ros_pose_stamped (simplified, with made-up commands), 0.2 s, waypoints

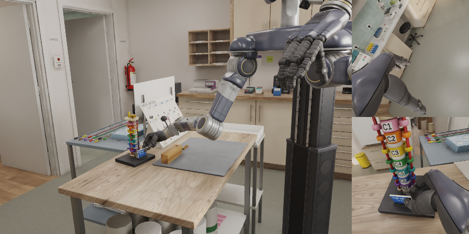R 433 -566 65, 69 20 -70, 33 -94 7, 0, tips 16 41 124, 17 54 125, 7 45 63, -10 43 56, -22 42 51. L 362 380 499, 0 0 -100, -100 0 0, 96, tips 15 12 123, 21 -106 124, 4 -106 125, -13 -107 122, -28 -104 102. Base. Camera 831 805 565, -38 -90 -23, -92 40 -4
right_pose: {position: {x: 0.4335, y: -0.5665, z: 0.0655}, orientation: {x: -0.906, y: -0.169, z: -0.386, w: 0.036}}
right_gripper: {position: 0.0000}
right_thumb: {thumb_x: 0.0159, thumb_y: 0.0407, thumb_z: 0.1237}
right_index: {index_x: 0.0171, index_y: 0.0539, index_z: 0.1250}
right_middle: {middle_x: 0.0066, middle_y: 0.0451, middle_z: 0.0630}
right_ring: {ring_x: -0.0098, ring_y: 0.0434, ring_z: 0.0555}
right_little: {little_x: -0.0221, little_y: 0.0419, little_z: 0.0508}
left_pose: {position: {x: 0.3623, y: 0.3797, z: 0.4992}, orientation: {x: 0.707, y: -0.707, z: 0.001, w: 0.000}}
left_gripper: {position: 0.0960}
left_thumb: {thumb_x: 0.0151, thumb_y: 0.0120, thumb_z: 0.1231}
left_index: {index_x: 0.0211, index_y: -0.1057, index_z: 0.1242}
left_middle: {middle_x: 0.0040, middle_y: -0.1062, middle_z: 0.1253}
left_ring: {ring_x: -0.0125, ring_y: -0.1069, ring_z: 0.1216}
left_little: {little_x: -0.0281, little_y: -0.1044, little_z: 0.1022}
base: {forward: 0.0000, left: 0.0000, turn_left: 0.000}

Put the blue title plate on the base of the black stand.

right_pose: {position: {x: 0.4377, y: -0.5666, z: 0.0632}, orientation: {x: -0.908, y: -0.157, z: -0.383, w: 0.064}}
right_thumb: {thumb_x: 0.0201, thumb_y: 0.0557, thumb_z: 0.1177}
right_index: {index_x: 0.0192, index_y: 0.0387, index_z: 0.1186}
right_middle: {middle_x: 0.0066, middle_y: 0.0451, middle_z: 0.0628}
right_ring: {ring_x: -0.0099, ring_y: 0.0436, ring_z: 0.0554}
right_little: {little_x: -0.0217, little_y: 0.0419, little_z: 0.0508}
left_pose: {position: {x: 0.3631, y: 0.3794, z: 0.4991}, orientation: {x: 0.707, y: -0.707, z: 0.001, w: 0.000}}
base: {forward: 0.0001, left: -0.0001, turn_left: 0.000}
